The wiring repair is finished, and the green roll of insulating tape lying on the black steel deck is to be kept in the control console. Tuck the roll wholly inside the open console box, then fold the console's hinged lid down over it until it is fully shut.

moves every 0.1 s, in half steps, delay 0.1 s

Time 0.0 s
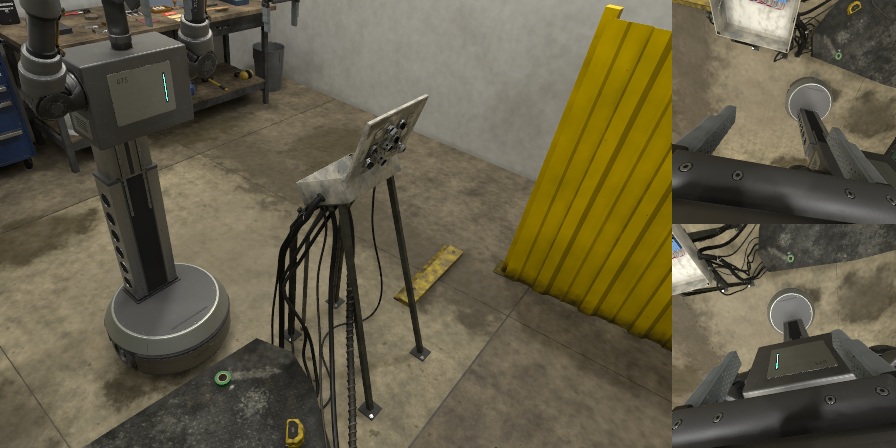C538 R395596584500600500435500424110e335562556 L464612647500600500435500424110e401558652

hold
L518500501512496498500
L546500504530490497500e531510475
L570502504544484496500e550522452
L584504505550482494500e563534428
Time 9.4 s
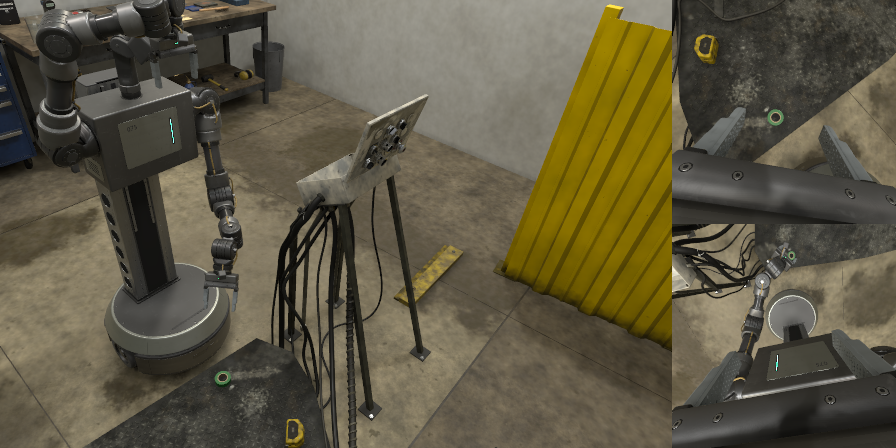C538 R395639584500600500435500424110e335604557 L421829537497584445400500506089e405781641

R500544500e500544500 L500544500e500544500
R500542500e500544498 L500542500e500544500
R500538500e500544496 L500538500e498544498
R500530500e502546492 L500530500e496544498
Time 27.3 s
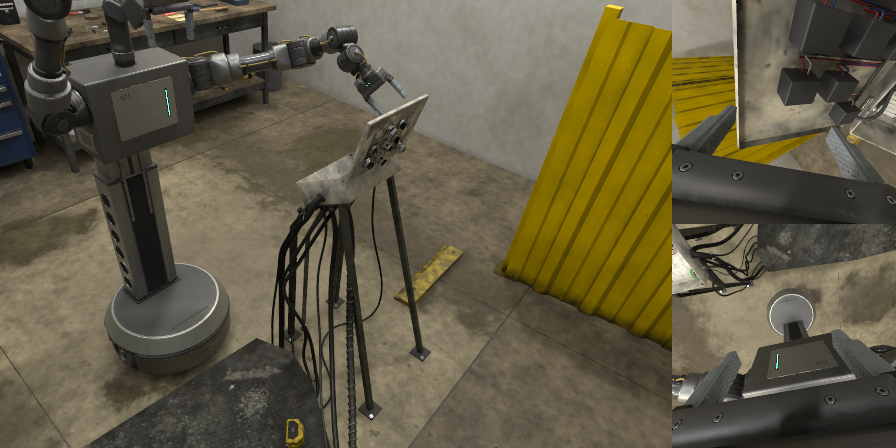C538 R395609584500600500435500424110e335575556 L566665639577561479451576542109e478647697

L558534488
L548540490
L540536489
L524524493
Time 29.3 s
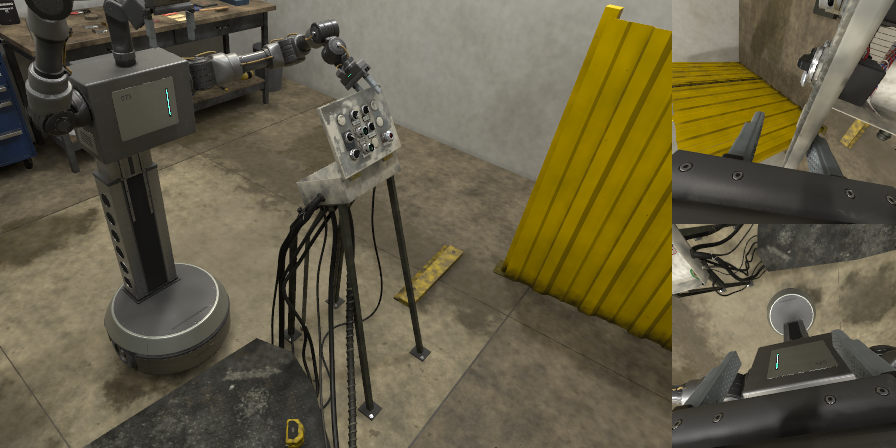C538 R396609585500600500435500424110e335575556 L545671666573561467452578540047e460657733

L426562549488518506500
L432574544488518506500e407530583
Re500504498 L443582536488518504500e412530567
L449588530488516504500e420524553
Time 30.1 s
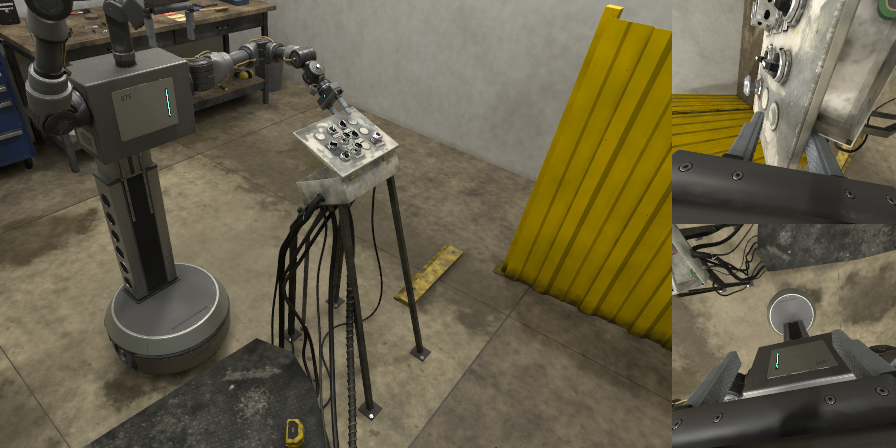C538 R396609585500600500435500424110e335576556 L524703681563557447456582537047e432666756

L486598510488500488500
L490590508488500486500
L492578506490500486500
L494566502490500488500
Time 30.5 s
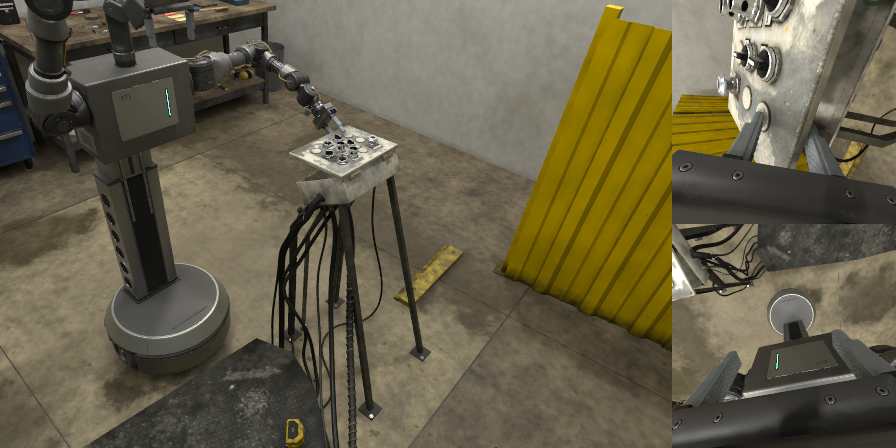C538 R396609585500600500435500424110e335575556 L522726683567547443464588531047e427671758

L498550498492500490500e516518491
L500542496494500492500e524512487
L500534496496500494500e531498485
L502530496496500494500e541490479
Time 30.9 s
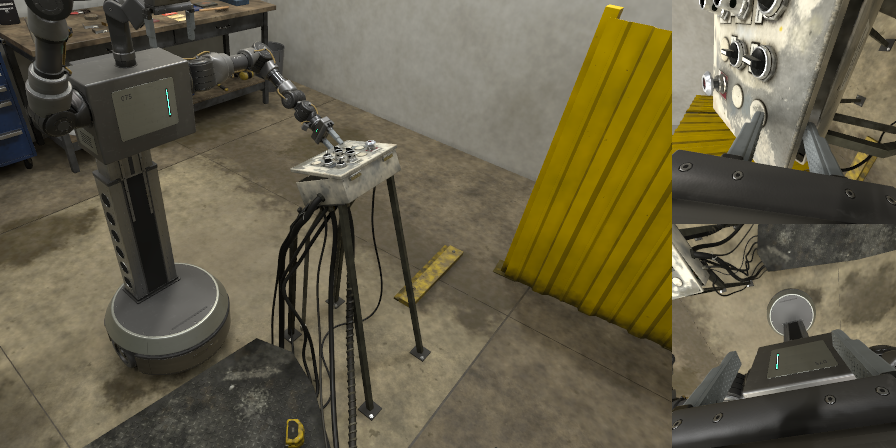C538 R396609585500600500435500424110e335575556 L522737683570541441469591526047e431674756

L502524496e539488479
L504520494e537490479
L504518494e541490475
L506516494e541490473
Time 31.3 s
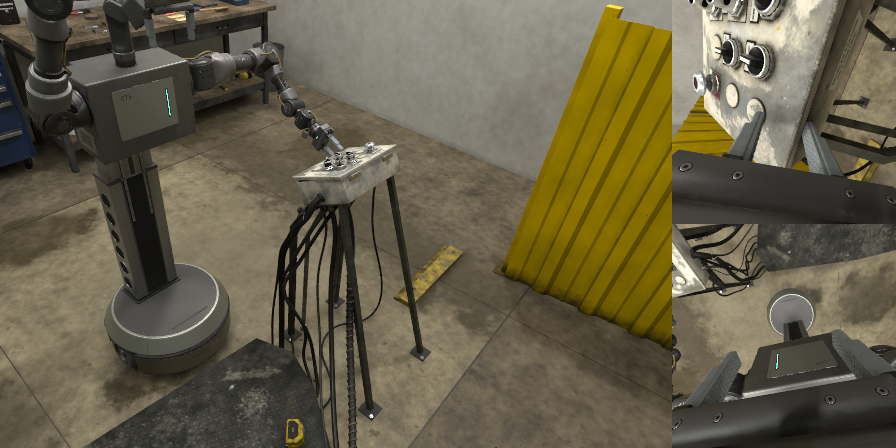C538 R396609584500600500435500424110e335575556 L523743682570538440471592525047e439672752

L504514494e541490473
L504512494
L490502506
L467480525e465488529
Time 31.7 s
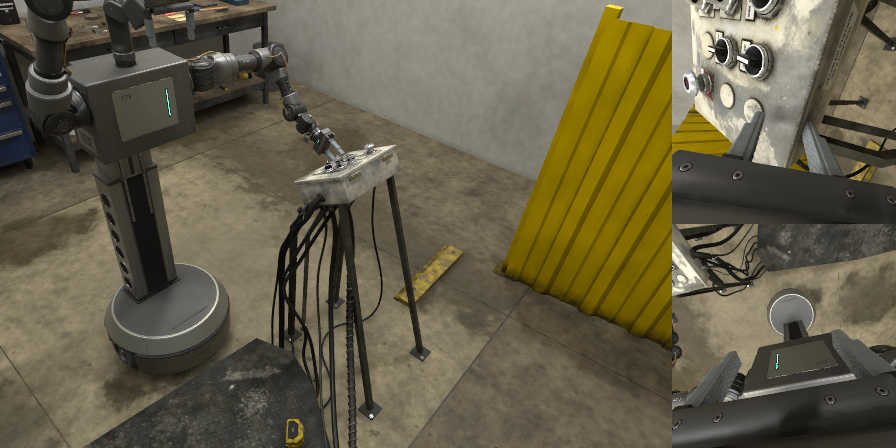C538 R396609584500600500435500424110e335575556 L524748681570538440471592525046e447670746

L444462544498500500513e434476548
L432450556500500500500e418462555
L432444556500500500535e408458549
L434442556
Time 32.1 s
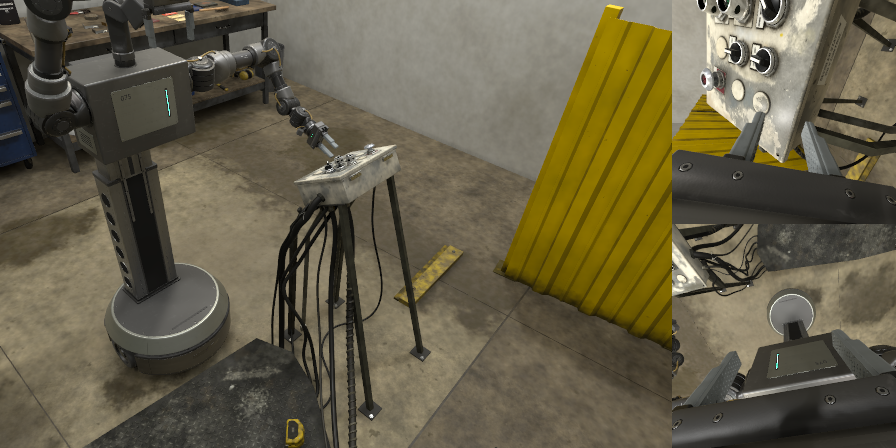C538 R395609584500600500435500424110e335575556 L515741688571537440471593524048e436666754

L442450546500500500527
L455462534
L473478521
L490490510
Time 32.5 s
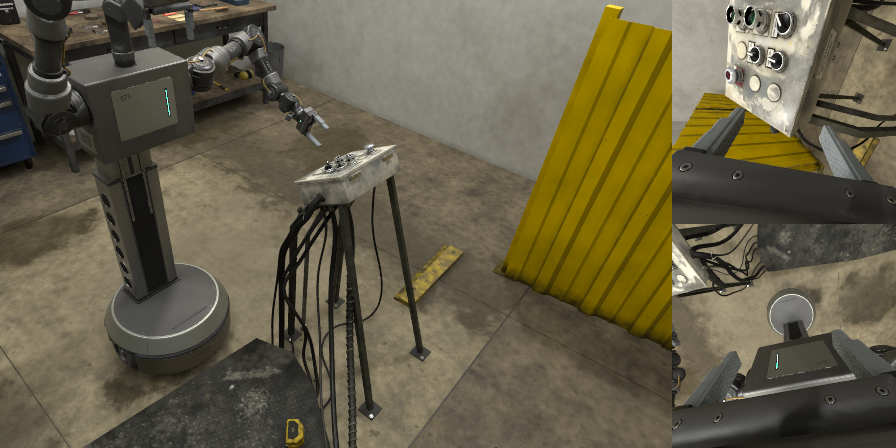C538 R395609584500600500435500424110e335575556 L503731698571538441471593524090e418656762

hold
hold
hold
hold
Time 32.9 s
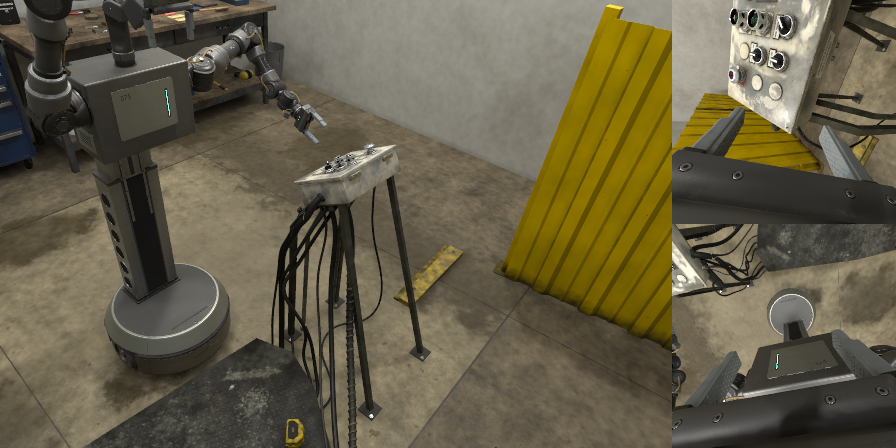C538 R395609584500600500435500424110e335575556 L502730699571538440471593524090e418656762

hold
hold
hold
hold
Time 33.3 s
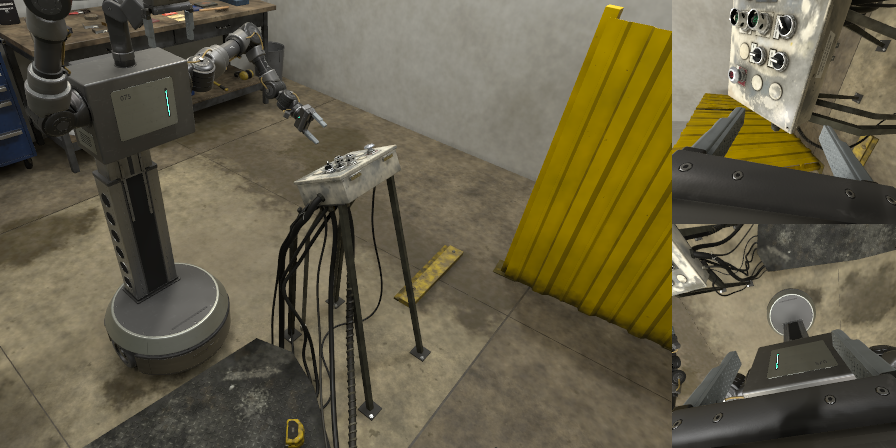C538 R395609584500600500435500424110e335575556 L502730699571538440471593524090e418656762

hold
hold
hold
hold
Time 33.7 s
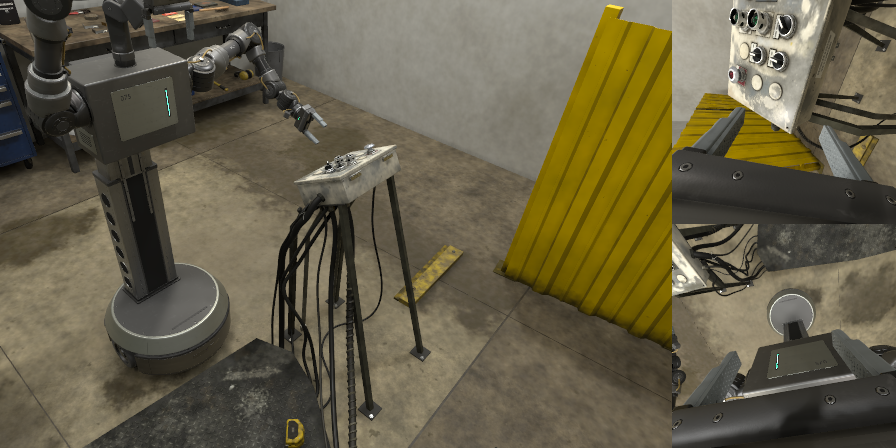C538 R395609584500600500435500424110e335575556 L502730699571538440471593524090e418656762

hold
hold
hold
hold
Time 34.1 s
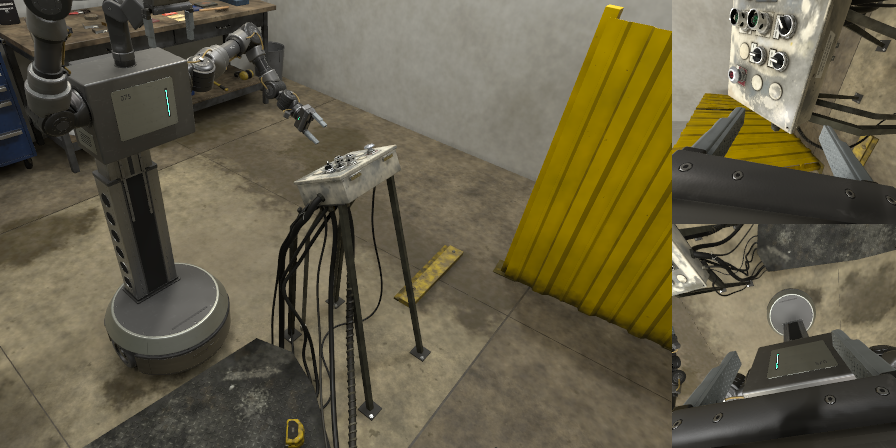C538 R395609584500600500435500424110e335575556 L502730699571538440471593524090e418656762

done
